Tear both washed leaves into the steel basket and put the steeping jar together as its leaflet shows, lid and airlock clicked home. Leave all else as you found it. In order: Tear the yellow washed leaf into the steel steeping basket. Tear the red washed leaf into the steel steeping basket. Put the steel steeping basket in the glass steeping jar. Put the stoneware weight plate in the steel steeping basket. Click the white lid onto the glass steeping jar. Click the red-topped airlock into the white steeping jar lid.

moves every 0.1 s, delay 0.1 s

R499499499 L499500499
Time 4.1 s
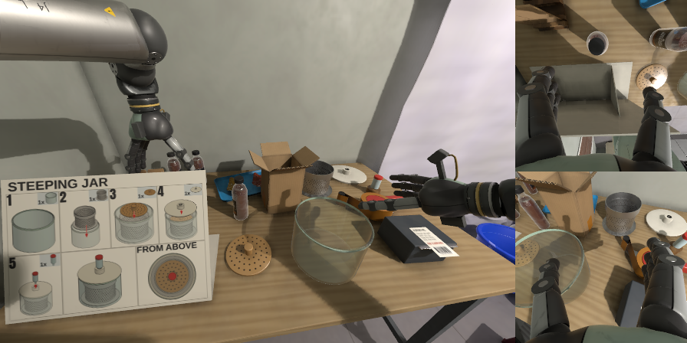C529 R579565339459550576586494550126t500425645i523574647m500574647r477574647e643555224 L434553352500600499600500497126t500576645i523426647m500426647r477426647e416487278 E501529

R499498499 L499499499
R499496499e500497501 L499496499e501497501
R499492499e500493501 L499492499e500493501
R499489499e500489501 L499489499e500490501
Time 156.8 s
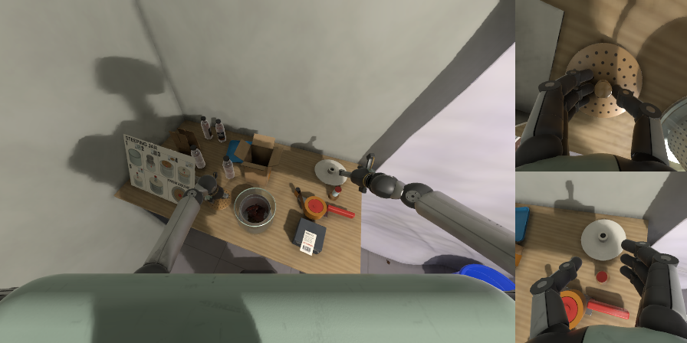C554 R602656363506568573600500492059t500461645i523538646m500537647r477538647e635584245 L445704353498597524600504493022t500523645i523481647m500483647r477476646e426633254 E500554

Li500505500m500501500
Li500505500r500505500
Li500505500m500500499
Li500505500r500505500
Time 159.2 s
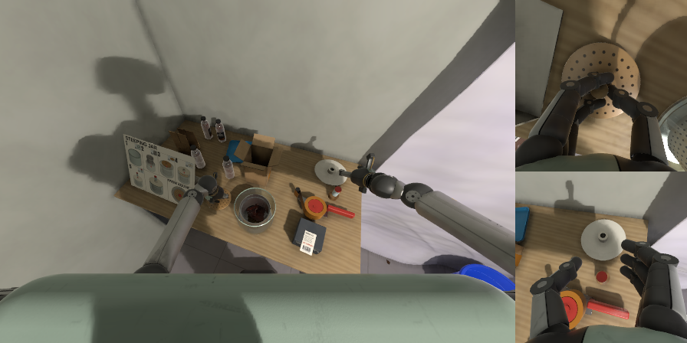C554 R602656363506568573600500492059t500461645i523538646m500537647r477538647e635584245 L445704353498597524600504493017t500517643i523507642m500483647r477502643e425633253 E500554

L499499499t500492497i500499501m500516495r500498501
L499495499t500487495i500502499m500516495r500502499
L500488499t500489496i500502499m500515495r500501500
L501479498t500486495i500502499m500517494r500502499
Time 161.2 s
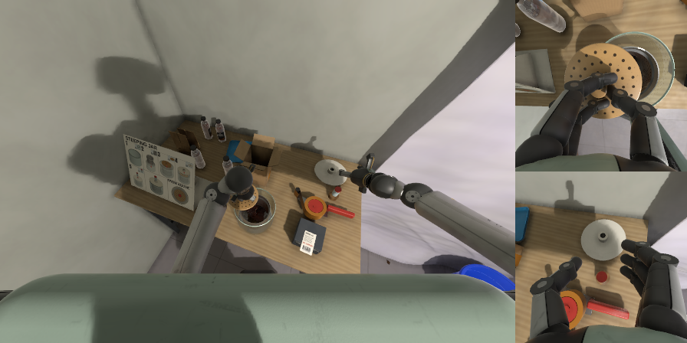C554 R602656363506568573600500492059t500461645i523538646m500537647r477538647e635584245 L488661331500596528585515449015t500514643i523513640m500481648r477508640e444635245 E500554

L519519491498505497500
L510510496499503498500m500530486r500501500
L503503498
L500499499500500499500
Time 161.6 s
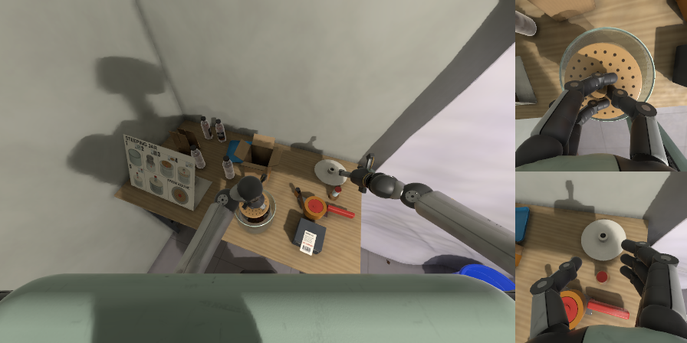C554 R602656363506568573600500492059t500461645i523538646m500537647r477538647e635585245 L494667328504596526582512445015t500514643i523513640m500481648r477509640e443635245 E500554

hold
hold
L500505498
L501510497
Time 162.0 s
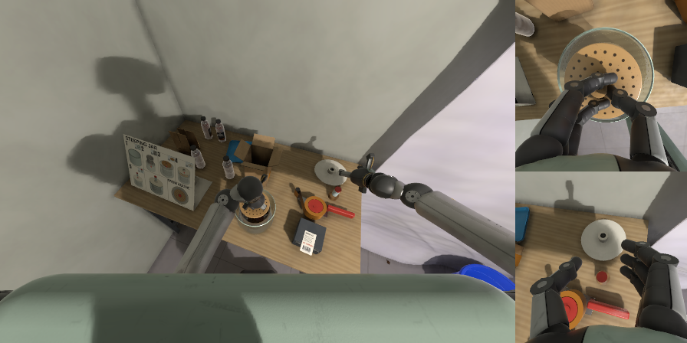C554 R602656363506568573600500492059t500461645i523538646m500537647r477538647e635584245 L494667329504596526583511445015t500514643i523513640m500481648r477509640e443635245 E500554

L501512498
L500511499
L499511498t500483493m500531486
L499510498
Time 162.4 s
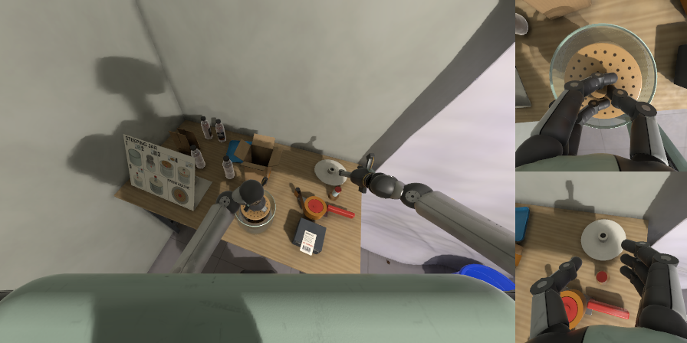C554 R602656363506568573600500492059t500461645i523538646m500537647r477538647e635584245 L495673328504596526583511445015t500514643i523513640m500481648r477509640e439635247 E500554

L499510499
L499510499
L499510499
L499511499
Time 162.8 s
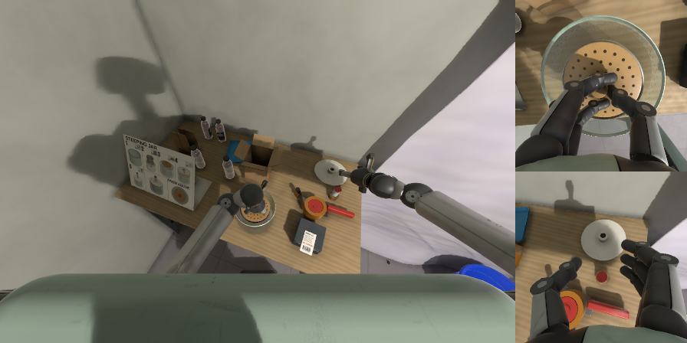C554 R602656363506568573600500492059t500461645i523538646m500537647r477538647e635584245 L495677328504596526583511445015t500515644i523513640m500482648r477509640e435634248 E500554

L499511499t500482492m500531485
L499509499
hold
L498503499
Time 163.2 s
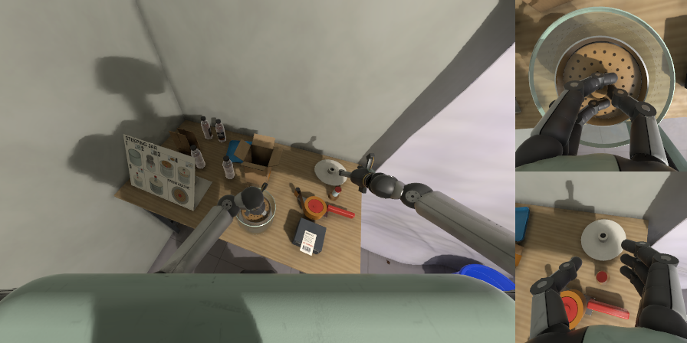C554 R602656363506568573600500492059t500461645i523538646m500537647r477538647e635585245 L495681328504596527583512445015t500515644i523513640m500482648r477509640e432634250 E500554

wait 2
L498504499t500491497m500517494
Lt500499500m500501500
Lt500501500i500499500m500499500r500499500
Lt500501500
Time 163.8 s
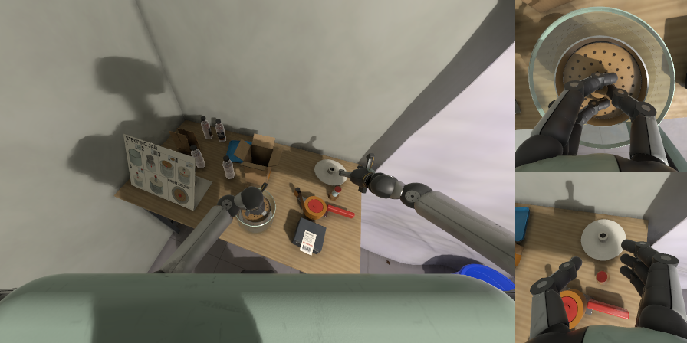C554 R602656364506568573600500492059t500461645i523538646m500537647r477538647e635585246 L495682328504596527583511445017t500515644i523513640m500480648r477509640e432634250 E500554

Lt500502500i500498500m500500499r500498500
Li500498500r500498500
Lt500507501i500494501m500497499r500494501
Lt500513501i500484504m500494499r500483504
Lt500519502i500476505m500492499r500476505
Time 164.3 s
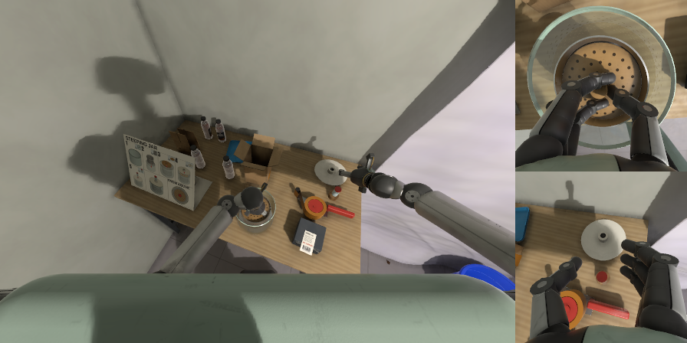C554 R602656363506568573600500492059t500461645i523538646m500537647r477538647e635585245 L495682328505596526583511445025t500519643i523503641m500476647r477500642e432634250 E500554

Lt500524501i500469505m500491499r500472505
Lt500525501i500464503m500494500r500474504
Lt500523501i500479502m500498500r500476502
Lt500519501i500492501m500501500r500482501
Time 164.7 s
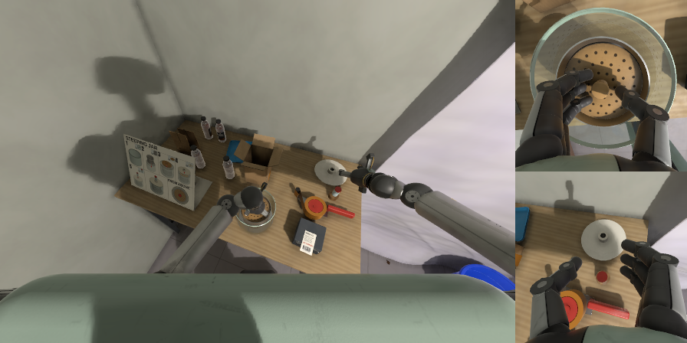C554 R602656363506568573600500492059t500461645i523538646m500537647r477538647e635585245 L495681329505596526583511445048t500535643i523471646m500469647r477473646e433634250 E500554

Lt500502502m500503500r500496501
Lt500498502r500504501
Lt500497502r500505500
Lt500496501r500505500
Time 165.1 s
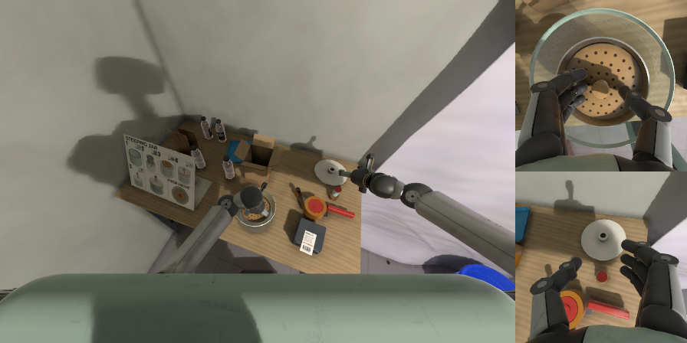C554 R602656363506568573600500492059t500461645i523538646m500537647r477538647e635585245 L495681329505596526583510445045t500535644i523471646m500472647r477469647e433634249 E500554

Lt500496501
Lt500496501
Lt500498500i500501500m500501499r500502499
Lt500493499i500504499m500504499r500504499
Lt500488498i500507499m500507499r500507499
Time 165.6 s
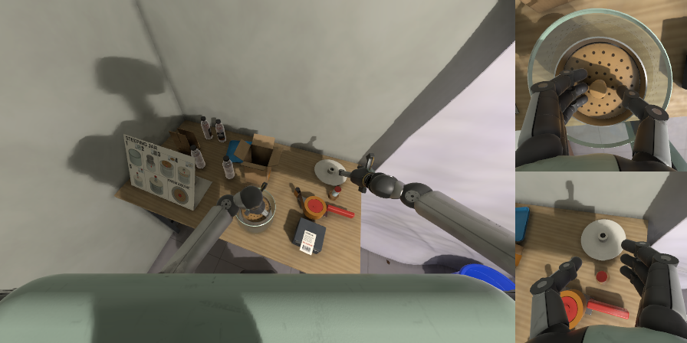C554 R602656364506568573600500492059t500461645i523538646m500537647r477538647e635585246 L496681329506596526583510445042t500532644i523472646m500473646r477473646e434634249 E500554

L497500499t500487498i500507499m500506499r500506499
L497492498t500491498m500506499r500505499
L499481498t500505502i500495501m500495501r500495501
L500472498m500493501
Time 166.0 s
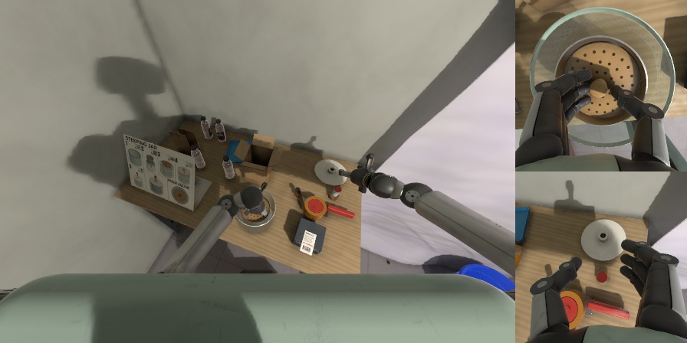C554 R602656363506568573600500492059t500461645i523538646m500537647r477538647e635584245 L495678328505596526583511445026t500522643i523478646m500478646r477478646e435635247 E500554

L499473497502500499500m500493501
L497482496503500497500m500497500
L495488495506500494500
L494490495509501491500
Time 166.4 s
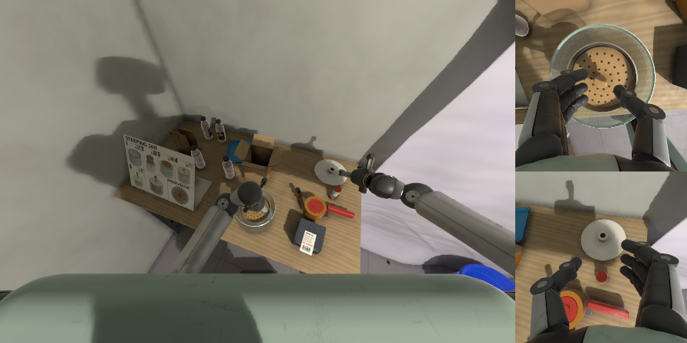C554 R602656363506568573600500492059t500461645i523538646m500537647r477538647e634584245 L495669327508595529583510445039t500529645i523472646m500472647r477472647e436635243 E500554

L493489493511501488500
L493487492513501486500e444492494
L494487491513502486500e426483508
L495488492512502487500e420473516
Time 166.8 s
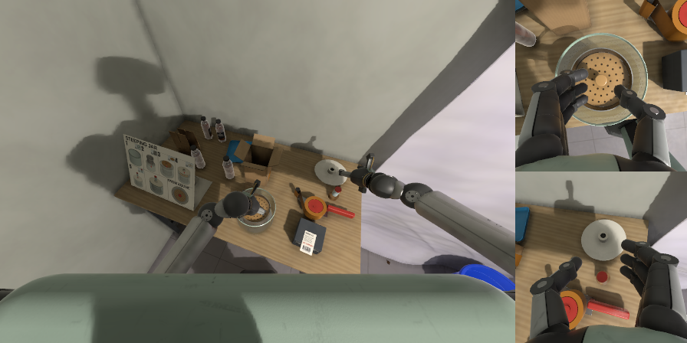C554 R602656363506568573600500492059t500461645i523538646m500537647r477538647e635584245 L493663325527584547583504445040t500529645i523472646m500472646r477472647e412631241 E500554

L495491493510501489500e438472512
L496494495507501492500e462480505
L497496496504501495500e480489501
L499498497502500497500
